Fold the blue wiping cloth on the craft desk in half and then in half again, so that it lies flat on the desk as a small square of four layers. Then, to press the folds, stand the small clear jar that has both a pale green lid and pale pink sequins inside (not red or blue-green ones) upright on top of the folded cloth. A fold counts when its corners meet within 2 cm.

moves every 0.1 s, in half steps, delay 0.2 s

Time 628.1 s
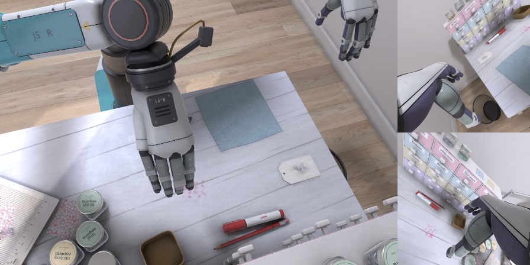C561 R497612300500600500528500404093t515490622i521603619m504605623r487605619l472601598e410584336 L583619376500600500472500596093t515510622i521397619m504395623r487394619l472398598e562618463

hold
R502506512500498500500t500504500i500497501m500496500r500496500l500498501 L489508498t500496500i500503501m500504500r500504500l500502501
R507516529500496500500t500507500i500494502m500493500r500493500l500495503 L472520494500504500500t500493500i500506502m500507500r500507500l500505503
R512528549500492500500t500510500i500491503m500490500r500490500l500493504 L454534486500506500500t500490500i500509503m500510500r500510500l500507504
R519536566500490500500t500511500i500490503m500489500r500489500l500494503 L439544480500506500500t500489500i500510503m500511500r500511500l500506503
R520544576500488500500t500511500i500489502m500488500r500489500l501493503 L428552478500508500500t500489500i500511502m500511500r500511500l501507503
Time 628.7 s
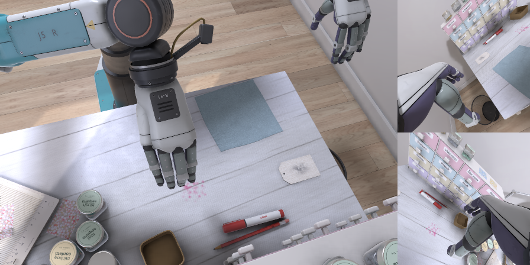C561 R498614305500600500530500405090t515495622i521600620m504600623r488600620l472598600e410585337 L578622374500600500474500596090t515505622i521400620m504400623r488400620l472402600e561620464

R522544579500488500500t500512500i500489501m500488500r500489500l501492503 L424556480500508500500t500488500i500511501m500512500r500511500l501508503
R523546581500488500500t500510500i500489501m500489500r500489500l501491503e512528510 L425556477498508501500t500490500i500511501m500512500r500511500l501509503
R523546581500488500500t500507500i500490500m500489500r500489500l500491503e517526511 L431556475498508501500t500492500i500510500m500512500r500511500l500509503
R523546581500488500500t500506500i500489500m500489500r500489500l500492502e518530513 L441556473500508500500t500494500i500511500m500511500r500511500l500508502
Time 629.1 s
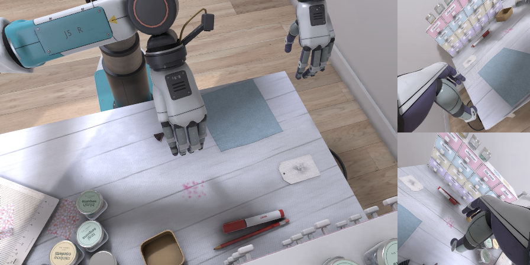C561 R503625323500600500540500408060t515510622i521585623m504585623r488585620l472588605e412594339 L561635369500600500480500598060t515490622i521415623m504416623r488415620l472412605e555628464

R523548581502488499500t500505500i500489500m500490500r500490500l500492502e521532516 L451552474500508500500t500495500i500511500m500505500r500510500l500508502
R526546578502486499500t500506500i500495500m500495500r500495500l500491502 L465544477500506500500t500495500i500505500m500505500r500505500l500509502
R527550571500486500500t500507500i500496500m500496500r500496500l500493501 L476536481500504500500t500494500i500504500m500504500r500504500l500507501
R530552557500488500500t500504500i500499500m500499500l500497500 L487522488t500496500i500501500m500501500l500503500
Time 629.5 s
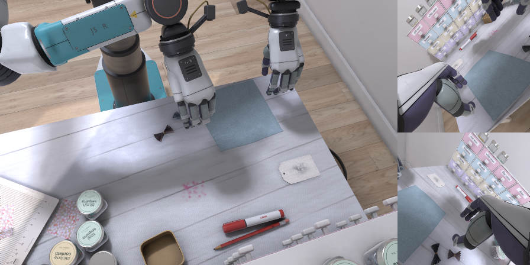C561 R508636341500600500548500413041t515517622i521572623m504573623r488573620l472578607e416601342 L550647363500600500485500599042t515483622i521428623m504425623r488427620l472422607e550633461

R533552537500492500500t500504498i500494499m500496499l500498500 L494508496498502501500t500495498i500506499m500503499l500502500
R531544520500494500500t500500499i500499500m500499500 Lt500500499i500501500m500501500
R526534507500496500500t500503500 Lt500497500
R517522500t500508499i500498500m500499500 Lt500493499i500502500m500501500
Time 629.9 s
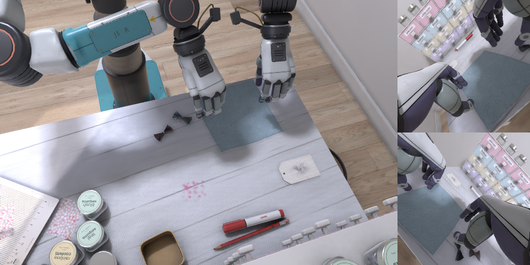C561 R515647350500600500555500416032t515522621i521569623m504570623r488571620l472574608e422607347 L548650362500600500487500599033t515478621i521431623m504429623r488428620l472426608e549634461

R508508499500498500500t501518496i499492499m500496499 Lt501482496i499508499m500504499
R500500500t500500501i500501500m500501500 Lt500500501i500499500m499500500
Lm500499500
hold
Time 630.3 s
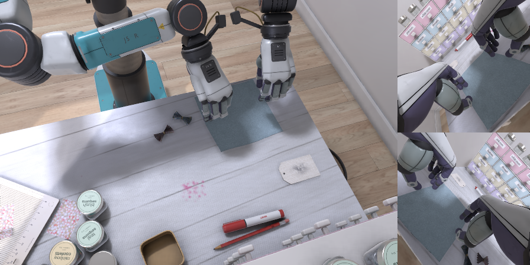C561 R518650350500600500556500417019t516532620i521565622m504568622r488571620l472573608e424608348 L548650362500600500487500599020t516468620i521435622m504431622r488428620l472427608e549634461

hold
R503516492t500499500e500500500 L505516492t500501500
R507532485501502497500e501506502 L508532482
R507534485 L505536485
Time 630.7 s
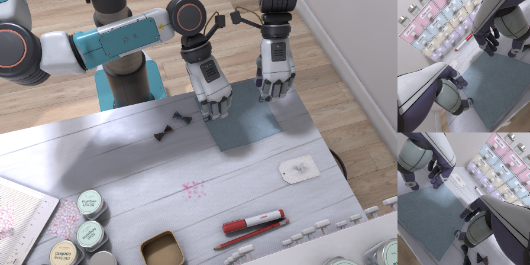C561 R518651349500600500556500417032t515524622i521571623m504571623r488571620l472573608e424608348 L549651361500600500487500599032t515476622i521429623m504429623r488428620l472427608e548634461

R502528493 L502528495500500500500
R500514500 L500516500
hold
hold
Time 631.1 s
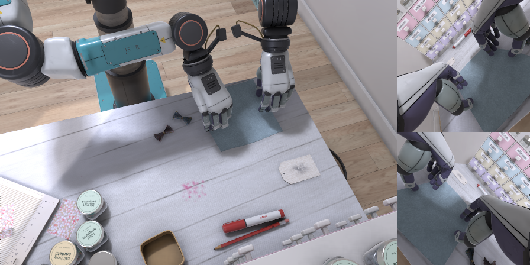C561 R519657347501600500555500417032t515524622i521571623m504571623r488571620l472573608e423610348 L549657359500600500487500599032t515476622i521429623m504429623r488428620l472427608e547636460

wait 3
R500500500 L498500501
R501502502 L498504501
R499504503 L500508500
R498504501 L501510502
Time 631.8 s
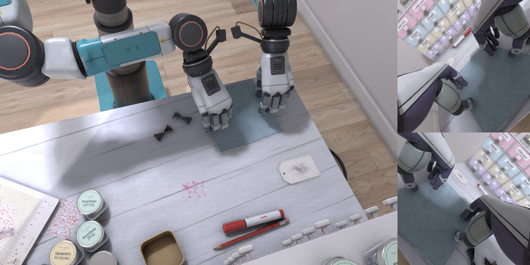C561 R519657347501600500555500416032t515524622i521571623m504571623r488571620l472573608e423610348 L549657359500600500487500599032t515476622i521429623m504429623r488428620l472427608e547636460

L501508502
R500502500 L500508500
R500504500 L500510500
R500506500
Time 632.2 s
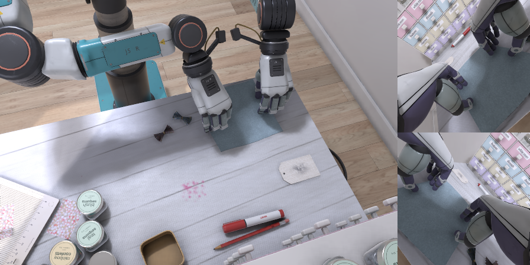C561 R519658347501600500555500417032t515524622i521571623m504571623r488571620l472573608e423611349 L549659359500600500487500599032t515476622i521429623m504429623r488428620l472427608e546636461

R500506500
R500506500 L500508500
R500506500
hold
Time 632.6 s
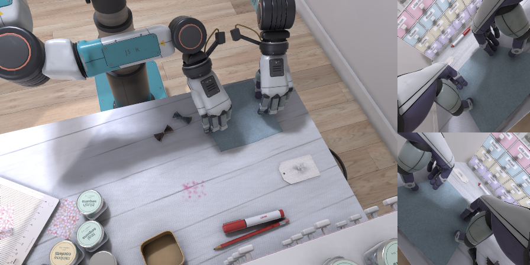C561 R519659347501600500555500417032t515524622i521571623m504571623r488571620l472573608e423611349 L549659359500600500487500599032t515476622i521429623m504429622r488428620l472427608e546636461

R500504500 Lm500500501
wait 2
Rt500504500i500497500m500497500r500495500l500495500 Lt500497500i500503500m500503500r500504500l500505500
R500506500t500505500i500496500m500495500r500494500l500493500 Lt500495500i500504500m500505500r500506500l500507500
Ri500496500r500494500 Li500504500r500506500
R500508500t500505500i500495500m500495500r500494500l500494500 Li500505500m500505500r500506500l500506500
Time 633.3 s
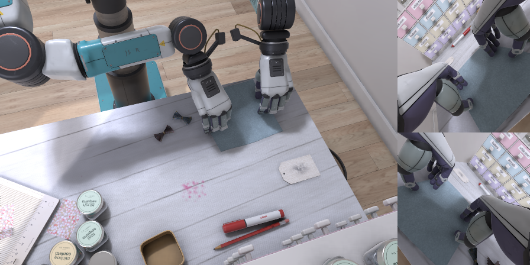C561 R519659347501600500555500417030t515525622i521570623m504570623r488569620l472571608e423611349 L549659359500600500487500599030t515476622i521430623m504430623r488430620l472429608e546636461

Rt500505500i500496500m500495500r500494500l500495500 Lt500496500i500504500m500505500r500506500l500505500
Ri500495500m500495500r500494500 Lt500496500i500505500m500505500r500506500
Rt501505500i500495499m500495500r500494500l501496500 Lt500495500i500505499m500505500r500506500l501504500
Rt501505500i500495499m500495500r500494500l501496500 L500508500t500495500i500505499m500505500r500506500l501504500
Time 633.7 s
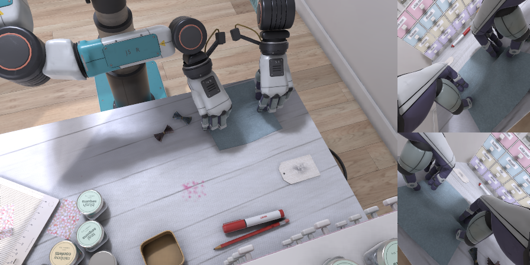C561 R519659348501600500555500417020t514529622i521564623m504564623r488562620l472563608e423611349 L549659359500600500487500599021t515473622i521436623m504437623r488438620l472437608e546636461

Rt501505500m500495500r500494500 Lt500495500m500505500r500506500
Rt501505500i500499500m500495500r500494500l500496500 Lt500495500i500501500m500505500r500506500l500504500
Rt500505500m500495500r500494500l500495499 Lt501495500m500505500r500506500l500505499
R499506498t500505500m500495500r500494499 Lt501494500m500505500r500506500
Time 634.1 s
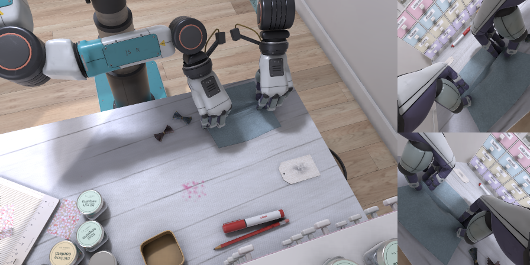C561 R519659348501600500555500417009t515534622i521559622m504557623r488554620l473559608e423611349 L549659359500600500487500599011t514468622i521441622m504443623r488446620l473441608e546636461

Rt500505500i500497499m500495500l500496499 Lt501494500i500503499m500505500l500504499
Rt500505500i500496499m500495500l500499500 Lt500494500i500504499m500505500l500501500
R498508501t500505500m500495500r500499500l500501501 Lt500495500m500505500l500499501
Rt500506500i500502501 Lt500495500i500498501
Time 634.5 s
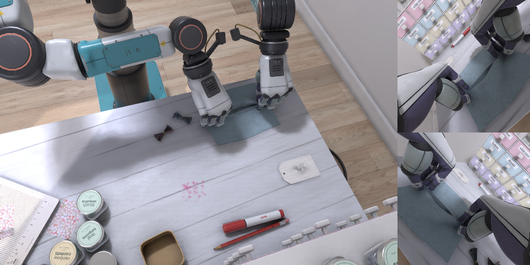C561 R519659348501600500555500417000t515539622i521557621m504552623r487548619l472554607e423611349 L549659359500600500487500599001t515463622i521443621m504449623r488452620l472446607e546636461

Rt500503499m500498499l500499500 Lt500494500l500501500
Rt500502499i500498500l500496499 L503508501t500499500i500501500m500501500l500504499
R497510499i500496499l500495499 Li500504499m500501499l500505499
hold
Ri500495498 Lt500499499i500504499
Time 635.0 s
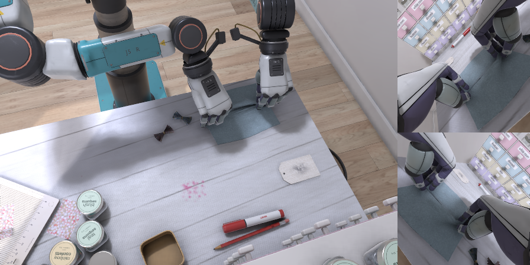C561 R519659348501600500555499417000t514539623i521557622m504551624r487547619l472552607e423611349 L549659359500600500487500599000t515461623i521443622m504450624r488452620l472448607e546636461

Li500504499
Li500504499
Ri500506501 Li500504499
Ri500506502 Lt501492498m500502499
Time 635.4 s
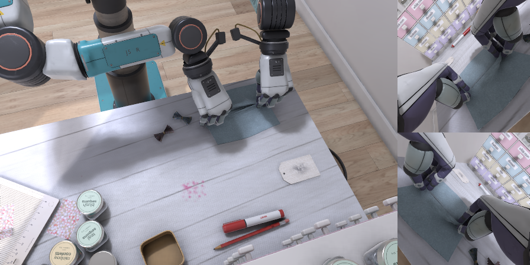C561 R519659348501600500555499417000t515539623i521554620m504551623r487547619l472550606e423611349 L549659359500600500487500599000t515462622i521448620m504450623r488452620l472450606e546636461

Ri500506502 L500510500t501486495i499505498m500504498
Lt502480491i499508497m501506497
Ri500499500
Ri500496499 L503508501
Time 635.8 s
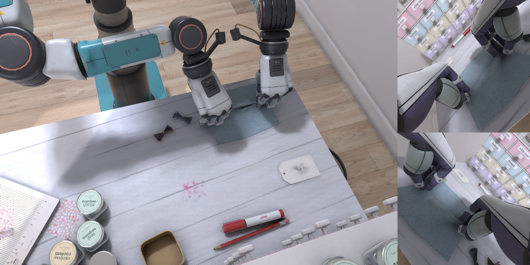C561 R519659348501600500555499417001t515539622i521560622m504551623r487547619l472550606e423611349 L549659359500600500487500599000t515460622i521449620m504451623r488452620l472450606e546636461

Ri500495499 Lm500507497
L500508500
Ri500497499 Li499507497
Ri500496499 L503510501t502481492
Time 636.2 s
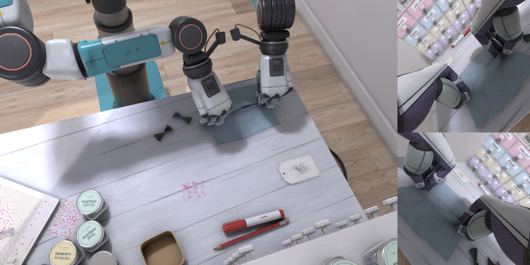C561 R519659348501600500555499417000t515539622i522556621m504551623r487547619l472550606e423611349 L549659359500600499487501599000t515459622i521451619m504451623r488452620l472450606e546636461

Ri500496499
Ri500498499
Ri499495499
Ri499494498
Rt501508497i499496499m500497499 L503508501
R497510499t502515494i499493498m500495498
Rt503520491i499490496m501494497 L503510501
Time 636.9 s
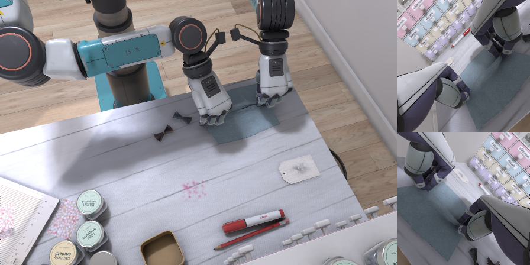C561 R519659348501600500555499417000t515540622i521553621m504550623r487547619l472550606e423611349 L549659359500600499487501599000t515459622i521450619m503451623r488452620l472450606e546636461

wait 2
Lt502485493i500505498m501504498r500498500l499498500
Lt501498497i500494501m501493500r499490501l498490502
Lt500513500i500486503m500482500r499479501l499483502
Lt500519501i501482503m500480500r500482500l500481501
R498508501501500502500 Lt500520502i500479503m501482501r501488499
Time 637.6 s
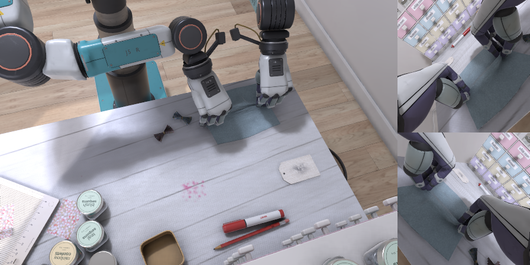C561 R519659348501600500555499417000t515540622i521553621m504551623r487547619l472550606e423611349 L549659359500600500487501599000t515459621i521448620m504449622r487447620l471445607e546636461

Lt500518501i500489501m501482500r501494499l501493500
Lt500515501m501486500r500495499l501495499
Lt500513501i500499500m500488500
Li500499500
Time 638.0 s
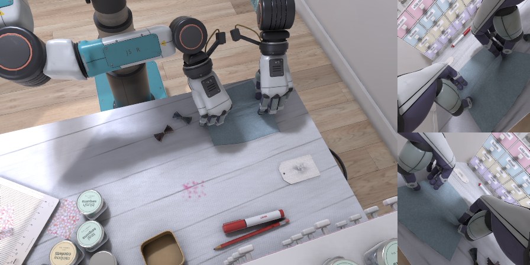C561 R519659348501600500555500417000t515540622i521553621m504551623r487547619l472550606e423611349 L549659359500600500487500599035t515477621i521428623m505426622r488430620l472428608e546636461

Lt500499501i500503500m500499501r500502500l500501500
Lt501488498i500507499m500505500r500503500l500503500
Lt501481496i500510498m500507500
hold
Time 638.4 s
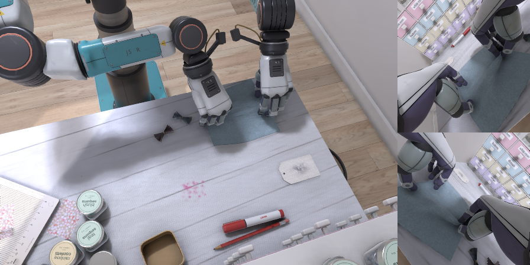C561 R519659348501600500555500417000t515540622i521553621m504551623r487547619l472550606e423611349 L549659359500600500487500599037t515478621i521430623m505421622r487429619l472427608e546636461

Li500506499m500506500r500502500l500502500
Lt500498500r500503500l500503500
Lt500503502i500500501r500504500l500503500
Lt499506503i500498501l500503500
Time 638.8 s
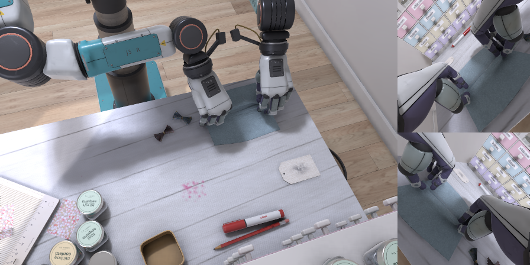C561 R519659348501600500555500417000t515540622i521553621m504551623r487547619l472550606e423611349 L549660359500600499487501599013t516462617i521439621m505428622r487432619l472430608e546636461

Lt499506503r500503500l500503500
Lt500505502r500503500l500503500
Lt500504501i500498500
hold
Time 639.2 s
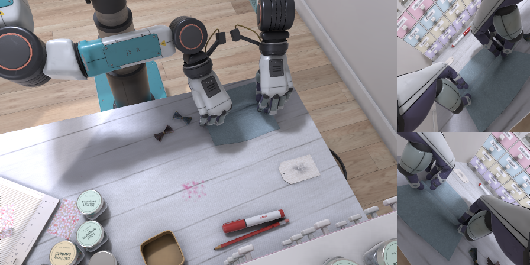C561 R519659348501600500555500417000t515540622i521553621m504551623r487547619l472550606e423611349 L549660359500600499487501599018t515467620i521438622m505429622r487436619l472434608e546636461

Lt500504501i500498501m499500501r500499500
Lt500508501i500494501m499498501r500494500l500495500
Lt500512502i500489501m500495501r500488500l500489500
Lt500513501i500487500m500494501r500487500l500489500
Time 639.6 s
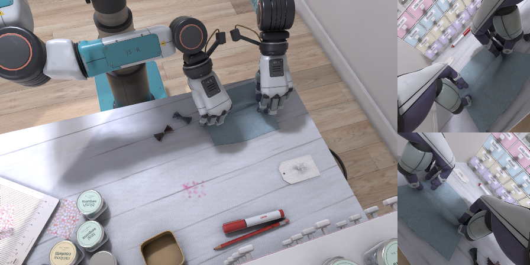C561 R519659348501600500555500417000t515540622i521553621m504551623r487547619l472550606e423611349 L549659359500600499487501599022t515469621i521436623m504429622r487435619l472434608e546636461

Lt500512502i500488500m500494501l501492499
L500506500t500511501i500490499m500495501l501495499
Lt500510501i500495499m500495500
Lt500509501i500499500m500496501
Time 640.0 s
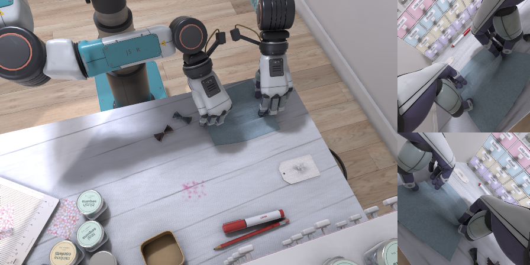C561 R519659348501600500555500417000t515540622i521553621m504551623r487547619l472550606e423611349 L549659359500600499487501599040t515478621i521422623m504424623r487423619l473423607e546636461

Lt500508501i500502501
Lt500500501i500503500m500500501r500502500l500502500
Lt501489498i500508499m500503499r500505500l500504501
Lt502479495i500512499m500506499
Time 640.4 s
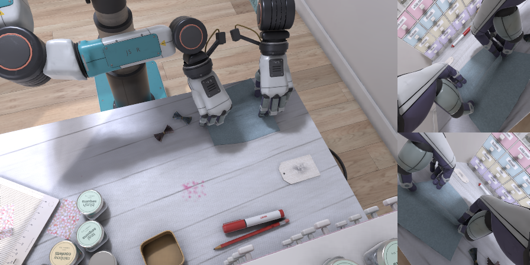C561 R519659348501600500555500417000t515540622i521553621m504551623r487547619l472550606e423611349 L549659359500600500487500599045t515482621i521421623m504423623r487422619l473421607e546636461

Lt502478494i500511499m500507498r500504500l500503501
L501506502t501489498m500506500r500505500l500505500
Lt499500501m500505500r500506500l500507500
Lt499505503i500501500r500506500l500506500
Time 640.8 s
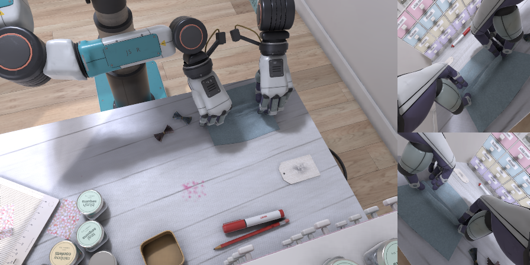C561 R519659348501600500555500417000t515540622i521553621m504551623r487547619l472550606e423611349 L549660359500600499487501599015t517462617i521433622m504429621r487428619l473426608e546636461

Lt499506503m500503501r500505500l500505500
Lt499506502i500499501
Lr500503500l500503500
hold
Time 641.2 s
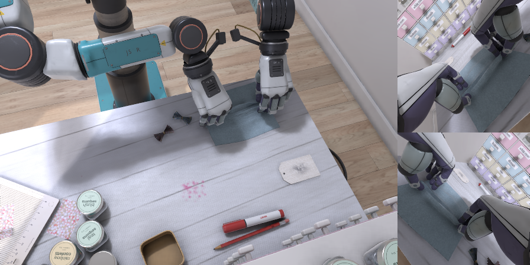C561 R519659348501600500555500417000t515540622i521553621m504551623r487547619l472550606e423611349 L549660359500600499487501599019t516467620i521434622m504433622r487435619l473433608e546636461

Lt500502501m500501501r500502500l500502500
Lt500502501
Lt500497500i500502500m500502500r500501500l500501500
L501508502t501490497i500506499m500504499r500501500l500501500
Lt501485495i500509498m500506499r500502500l500501500
Lt501487495i500508498l500502500
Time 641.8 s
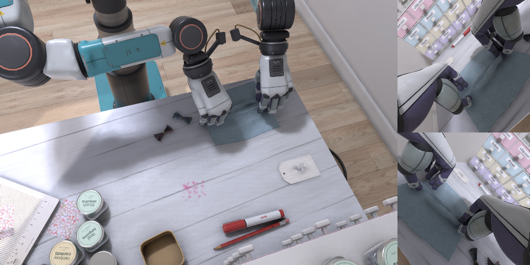C561 R519659348501600500555500417000t515540622i521553621m504551623r487547619l472550606e423611349 L549659359500600499487501599020t515469621i521435623m504434622r487438619l472436608e546636461

Li500506499m500504500r500502500
Lt500496499m500502500r500502500l500502500
Li500503499m500502500l500502500
Lt500497500i500504499m500502500r500502500l500502500
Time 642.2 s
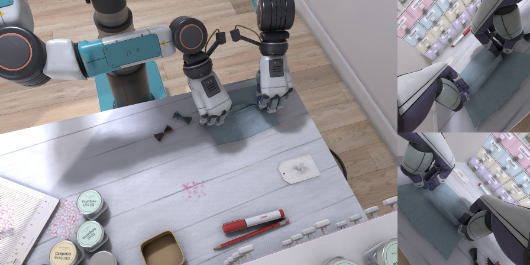C561 R519659348501600500555500417000t515540622i521553621m504551623r487547619l472550606e423611349 L549660359500600499487501599000t516456616i521442621m504440621r487440619l472438608e546636461

Lt500496499i500505499m500503500r500503500l500503500
R498502501 L501502502
R498490501 L499492503t501495499r500502500l500502500
R499478498 L500484500t501493498i499507498m500504500r500503500l500503500
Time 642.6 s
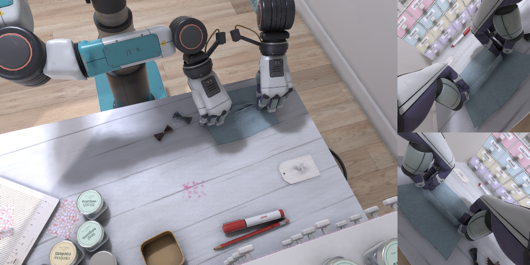C561 R519659348501600500555500417000t515540622i521553620m504551623r487547619l472550606e423611349 L549660359500600499487501599000t516456617i521443622m504443621r487443619l472441608e546636461

R500470500 L500478500r500503500l500503500
R500476500 L500478500t501492498i499508498m500503500r500503500l500503500
L500478500t501492497m500503499r500502500l500502500
L500484500i500509497m500503499r500502500l500502500
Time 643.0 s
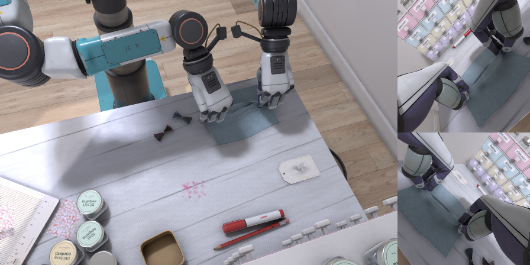C561 R519654347500600500555500417000t515540622i521553620m504551623r487547619l472550606e424609348 L549656359500600500487500599000t516455618i521443622m504445621r487446619l472444607e547635460

L500494500t501491496
L498498501
Lm500503499
hold
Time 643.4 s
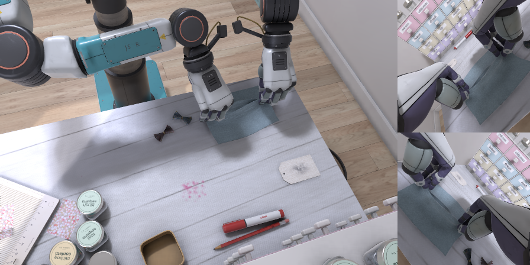C561 R519654347500600500555500417000t515540622i521553620m504551623r487547619l472550606e424609348 L549654359500600500487500599000t516455618i521442622m504446621r487448619l472446607e548635460

Rt503520491 L500500500t501491496i499510497
R501504502t504528485i499485494m500491495 L500506500t502483491i499515495m500506498
R501512502t505530483i499484493m500490495 L500514500t503481489i499517494m500506497
R501516502t505530483m501490495 L498518501t503480489m501507497r500501500l500501500
R501516502 L498518501t503479489i499517494
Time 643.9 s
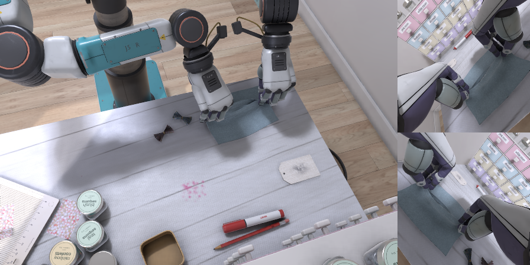C561 R519655347500600500555500417000t513541622i518553620m503550623r487547619l472550606e424610349 L549655359500600500487500599000t516454618i521443622m504447621r487448619l472446607e548635460

R500510500t505524487i502487495m502495497r500504501l499503501 L498512501t502485492i499513495m501502498r500498500l500498500
R500504500t502505495i502501500m500508500r499514502l498512502 Lt499503500i499498500m500492500r500490501l499491501
Rt501486500i502515502m499517499r499524501l499519502 Lt498521504i500490501m499483501r500481501l500483501
Rt500479501i501521503m500521500r500521499l500518501 Lt498526504i500489501m500485501r501485500l501481500
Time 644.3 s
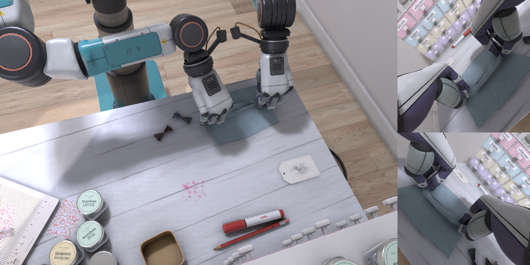C561 R519658348500600500555500417000t515541621i520553621m504552623r487552620l471553607e424611349 L549658359500600500487500599000t517453618i522442622m505445621r487446620l472444607e547636461

Rt500478502i501519502m500516500l501512500 Lt499523503i499486501m500486501r501492499
Rt500489501i501509501r501506499l501508499 Lt500510501m500494501r500493499l501493499
Ri500502500l501505499 Li499496500m500497500
Rt500501500 Li500499500
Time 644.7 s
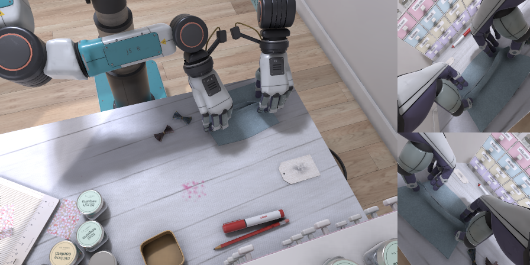C561 R519658348500600500555500417037t515521622i521574623m504573623r487572619l471572608e424611349 L549658359500600500487500599035t515478622i521428623m504428623r488431620l473426608e547636461

hold
Rl501499500
hold
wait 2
R500500500 L500502500
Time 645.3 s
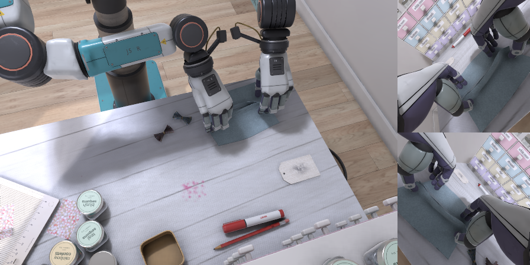C561 R519658348500600500555500417037t515522622i521574623m504574623r488574620l473574607e424611349 L549658359500600500487500599036t515478622i521427623m504427623r487426619l473425608e547636461

R500502500 L500504500
R501504502 L500504500
R501504502 L500504500
L498504501
R500502500 L498504501
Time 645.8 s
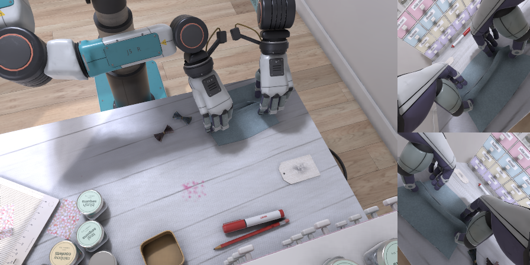C561 R519659348500600500555500417037t515522622i521574623m504574623r488574620l473574607e424612349 L549659359500600500487500599036t515478622i521427623m504427623r487426619l473425608e546636461

L500506500
R498502501 L500508500
hold
Rt500498500i500501500m500501500r500501500l500501500 L501506502t500502500i500498500m500497500r500498500l500497500
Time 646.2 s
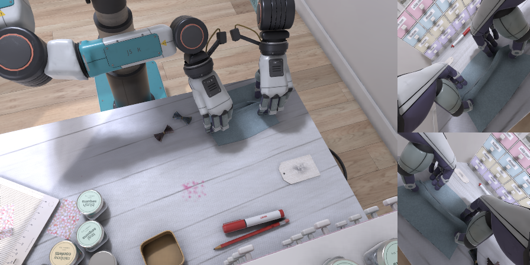C561 R519659348500600500555500417036t515522622i521574623m504574623r488574620l473574607e424612350 L549659359500600500487500599036t515478622i521427623m504427623r487426619l473425608e546636461

Rt500496500i500502500m500503500r500503500l500503500 Lt501503500i500497500r500497500
R500502500 L501504502500500500500t500504500
Rt500496500m500503500l500503500 Lt500505500m500498500
Rl500502500 L500504500m500498501l500499500
L500506500
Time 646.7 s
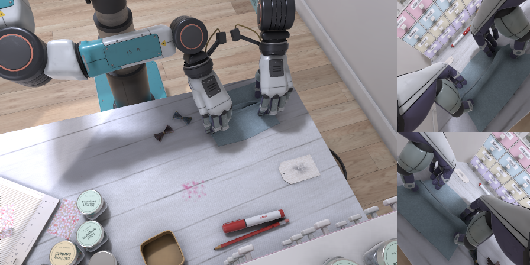C561 R519659348501600500555500417041t515520622i521575623m504575623r488576620l473576607e424612350 L549659359500600500487500599039t515479621i521424623m504425622r487424619l472422607e547636461

Rt500497500i500502499m500503499r500501500l500502500 Lt500506501i500497500m499495501r500497500l500497499
Rt500496500i500503499m500505499r500503500l500503499 Lt500506501m499493501
R499500498t501495501i500503500 Lt500507501
Rt501496500m500501500 Lm500494501
R500502500t500494500i500504500m500502500r500504500l500504499 Lt500508500i500497500m500493500r500497500l500497499
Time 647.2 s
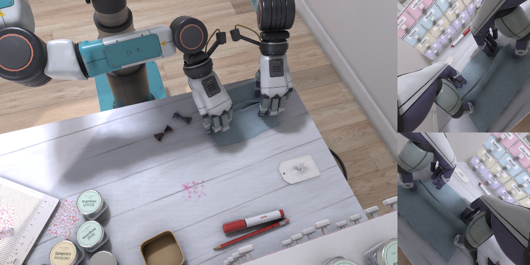C561 R519659348500600500555500417045t515518622i521577623m504579622r487577620l473579607e424612350 L549659359500600500487500599045t515482621i521422623m504423623r487421619l472420607e546636461

R498502501t500494500i500503500m500501501r500503500 L501506502m500493500
Rt500493500i500504500m500503501r500504500l500504499 Lt500508500i500496500m500493500r500496500l500496499
Rt500493500i500504500m500503500r500504500l500503499 L501504502t500508501i500496500m500493500r500496500l500496499
Rt499493500i500504500m500504500r500504500l500503499 L501504504t500510501i500494500m501492500r500494500l500495499
